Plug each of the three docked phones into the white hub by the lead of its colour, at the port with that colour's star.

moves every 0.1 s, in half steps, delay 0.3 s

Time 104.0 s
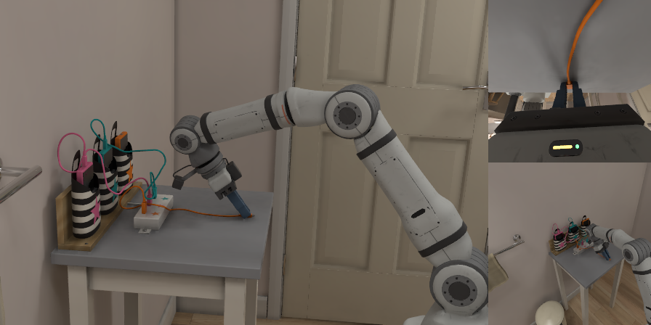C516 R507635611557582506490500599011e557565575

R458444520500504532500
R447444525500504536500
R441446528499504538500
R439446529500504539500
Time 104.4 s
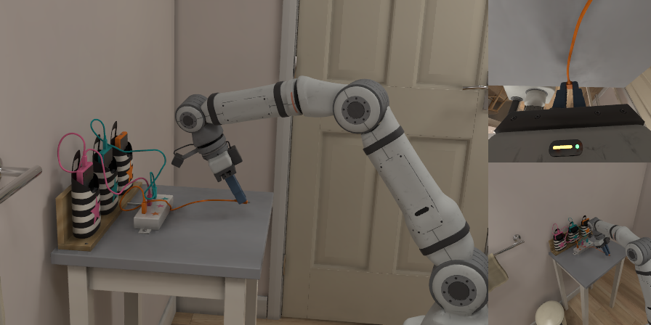C516 R504627612547588505491499600011e561562574

R439446529502504537500
R441446528502504537500
R441448528499502538500
R443450527499502538500
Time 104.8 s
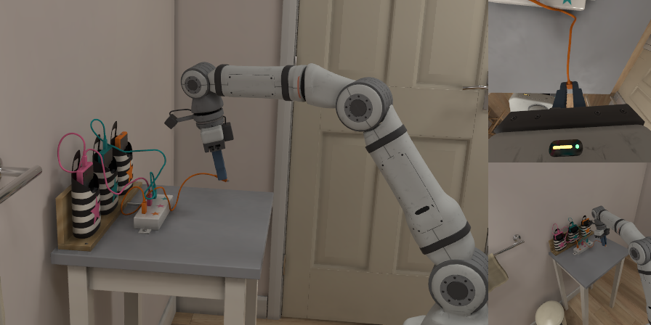C516 R491614619519598504495497600011e563561576

R441456530500504536500
R437460530502504537500
R434464533500504539500
R433464532500504539500
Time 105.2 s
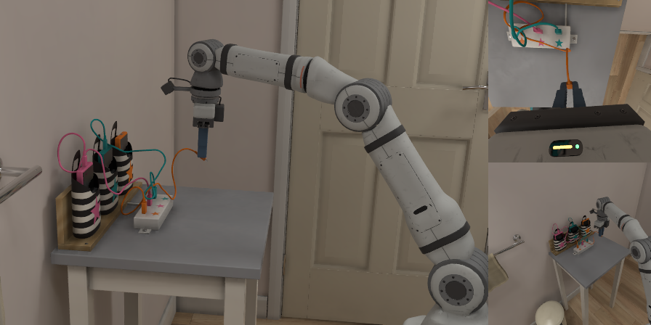C516 R480604624496600504498496600011e563562579

R433466532502504537500
R436468531500504536500
R436468531499504538500
R433468532500504539500
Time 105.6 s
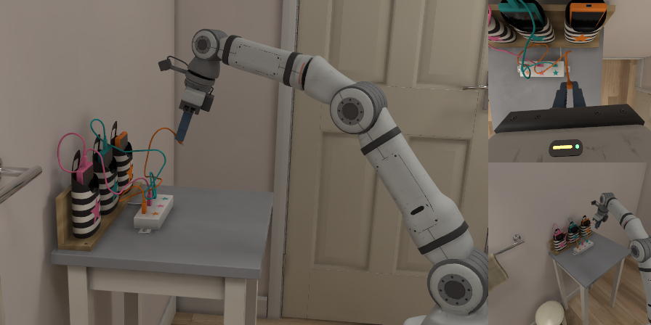C516 R466596630469595504502496600011e562565583

R431468531500504539500
R431470531500504539500
R425482526500504539500
R422494520500504536500
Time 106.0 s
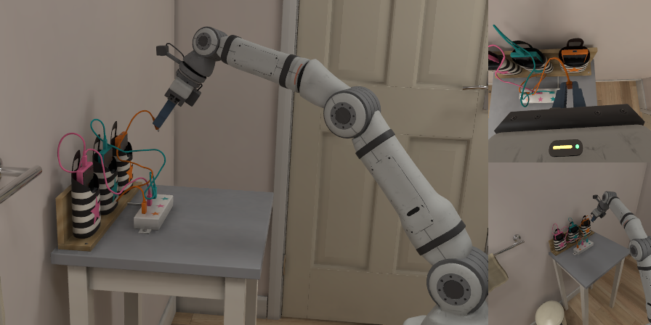C516 R450588638442581506506497600011e559568587

R433508510500504529500
R451516505501502520500
R476514501
R491514499501500503500
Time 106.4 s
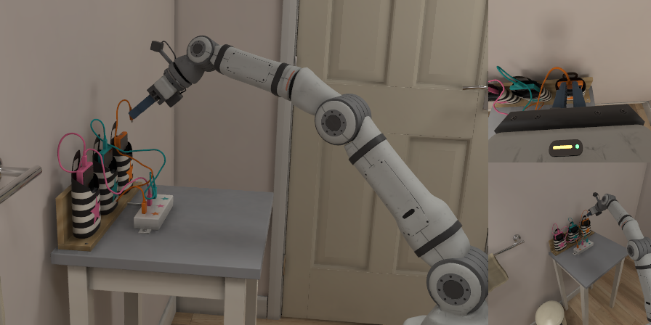C516 R435585643423564508510500600011e555573590

R500508500
hold
hold
hold
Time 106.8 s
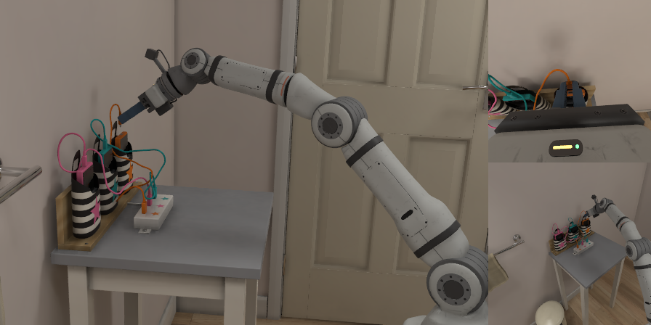C516 R430588643419559508510500599011e554574590

R501506498
R501512498
R501514498
R501514498499500497500
R500514500
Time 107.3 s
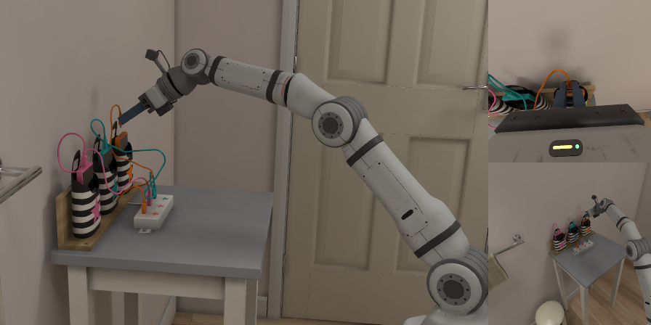C516 R430589643419559508510500599011e554574590

R500514500
R502514501
R502518501
R500528500
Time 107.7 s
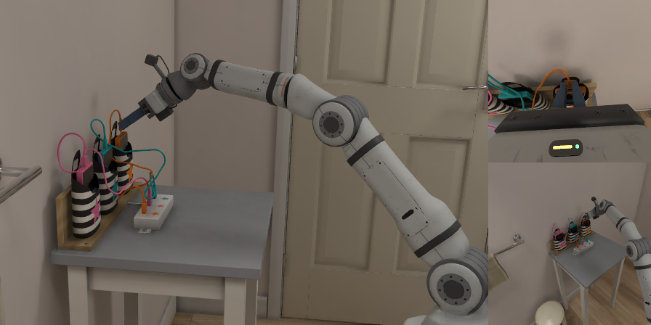C516 R430592643420560508510500599011e554574590

R500534500
R500528500499500497500
hold
hold
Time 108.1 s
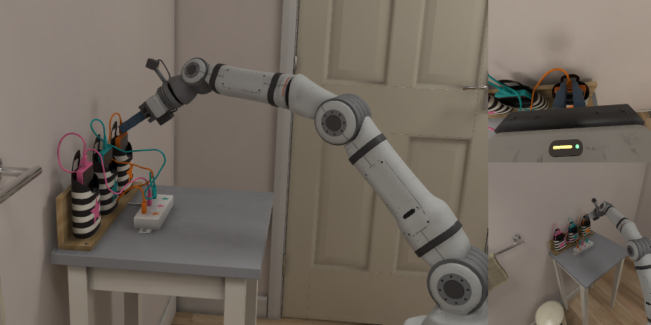C516 R430594643419558509510500599011e555572589

R497514501
R497502501498500492513
R497500501499500494500
hold
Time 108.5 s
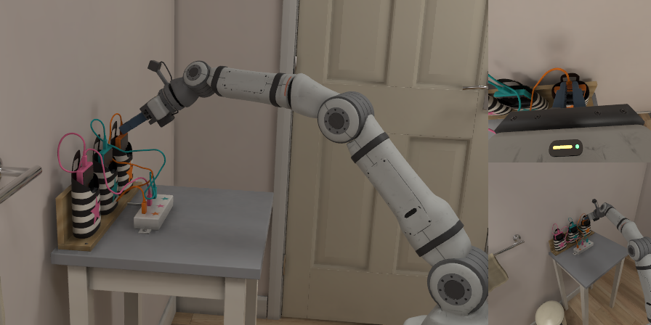C516 R430594643418557509511499599011e556571589

hold
hold
hold
R513490499
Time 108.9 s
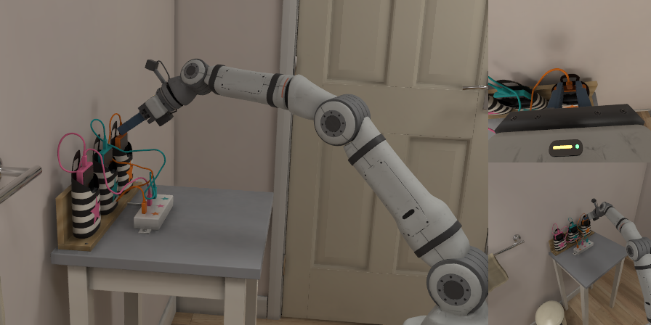C516 R430594643420559509511500599024e555573589

R526480498500500500540
R547466495500500500540
R562464493500500500540
R576470491500500500540
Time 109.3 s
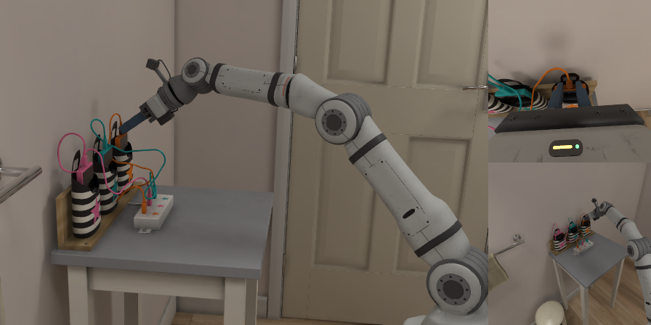C516 R432593643420559509511500599024e556572589

R580480491500500500540
R583488491498500499540
R583490491498500499540
R583490491500500500540
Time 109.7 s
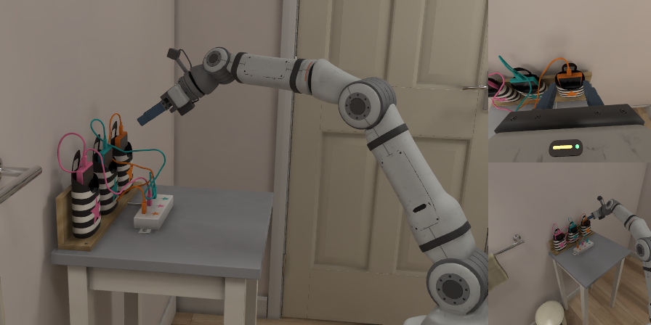C516 R445587642420559509511500599057e566563585

R579490493
R564492495
R541496496
R518500498
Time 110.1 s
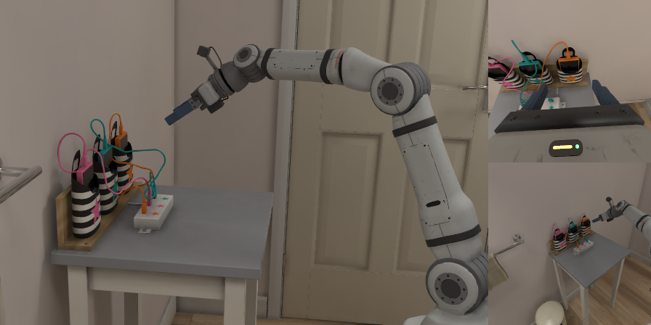C516 R463585640419559509511500599093e581553578

R506498499
hold
hold
R500500500
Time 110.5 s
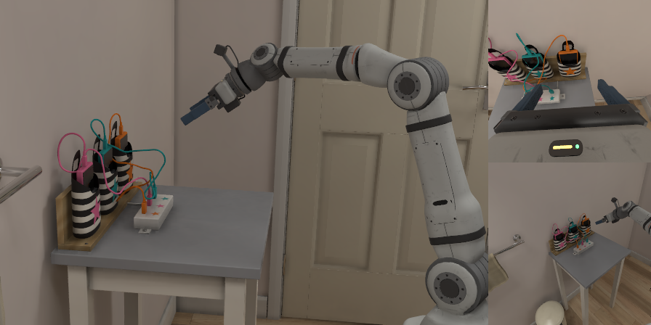C516 R470584639420559509511500599110e588550574

hold
hold
hold
hold
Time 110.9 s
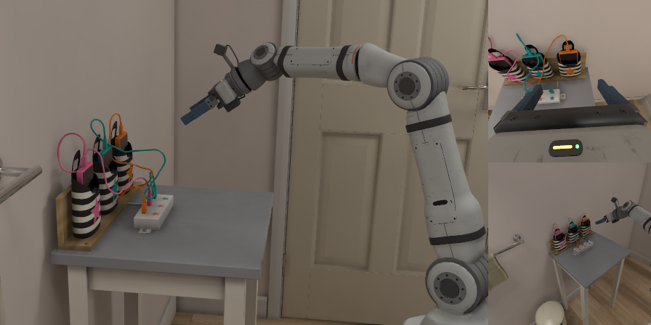C516 R470584639420559509511500599110e588550574

hold
hold
hold
hold
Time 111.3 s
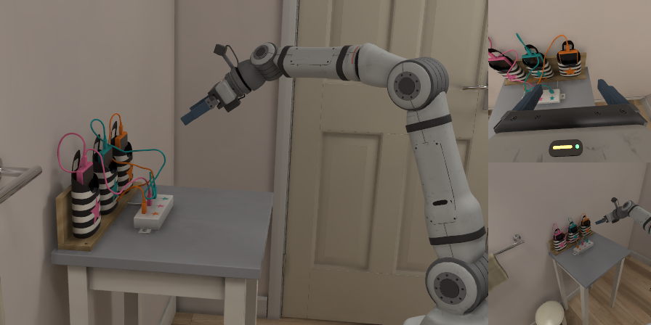C516 R470584639420559509511500599110e588550574

done
